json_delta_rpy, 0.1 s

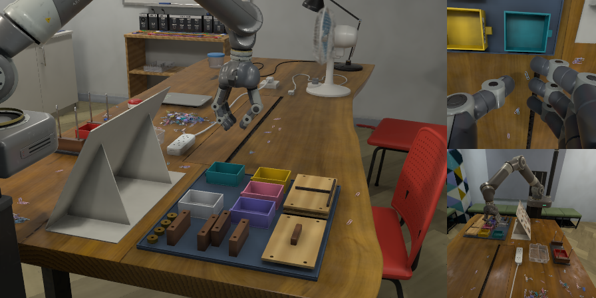R 572 -382 171, 0 6 -100, -1 100 6, 17, tips 0 -21 175, 30 19 178, 0 20 178, -30 19 178. Base. Camera -765 -788 609, 89 30 -35, 32 -95 0

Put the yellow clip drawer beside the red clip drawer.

{"arm": {"position": {"x": -11.8, "y": -15.5, "z": -12.9}, "grip": 0.12}}
